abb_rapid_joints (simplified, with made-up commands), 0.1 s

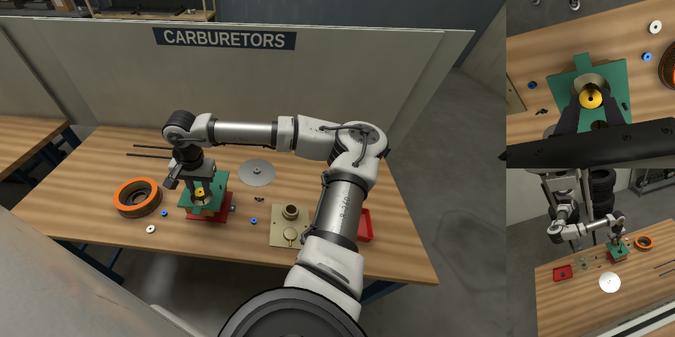R joints 8 96 -88 117 -84 88 -89, 510 341 143, 0 1 -100, -33 94 1, 33. Torso joints 649. Base. Head 26 47. Camera 242 35 641, 61 30 -73, 44 -90 0
MoveAbsJ [7.5,96.2,-88.1,117.2,-83.7,88.4,-89.5], v10, fine, tool0;
g_MoveTo 32.7;
Set_torso [649.4];
Set_base [0.0,0.0,0.0];
Set_head [25.8,46.9];

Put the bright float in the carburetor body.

MoveAbsJ [7.5,96.0,-88.4,117.1,-83.9,88.2,-89.6], v20, fine, tool0;
g_MoveTo 30.0;
Set_base [0.0,-0.1,0.0];
Set_head [25.9,46.9];
